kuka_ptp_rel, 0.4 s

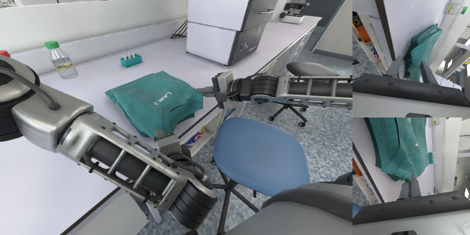R joints 95 90 -113 123 41 -16 132, 478 -301 90, 81 36 -45, 41 20 89, 4. L joints 96 -18 -117 116 39 -108 48, 349 -89 57, 89 -3 -46, 46 1 89, 50. Torso joints 415. Base. Head -24 45. Camera 114 -33 391, 65 -29 -70, -41 -91 0

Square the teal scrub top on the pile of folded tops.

R: GRIP(0.0)
L: PTP_REL {A1 -0.02, A2 0.85, A3 -0.85, A4 -0.81, A5 -0.88, A6 1.59, A7 -0.52}
